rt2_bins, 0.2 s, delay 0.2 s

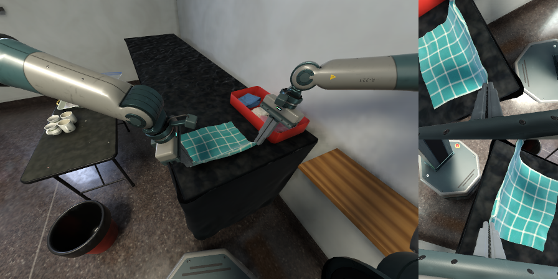R 519 -243 96, -4 30 -95, 87 48 11, 2. L 444 31 96, 12 -28 -95, -99 -2 -12, 2. Base. Head -6 46. Camera 135 -9 522, 69 -7 -72, -10 -100 0

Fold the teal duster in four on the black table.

0 140 131 138 130 132 118 255 140 131 139 124 130 138 255 128 128 128 128 128
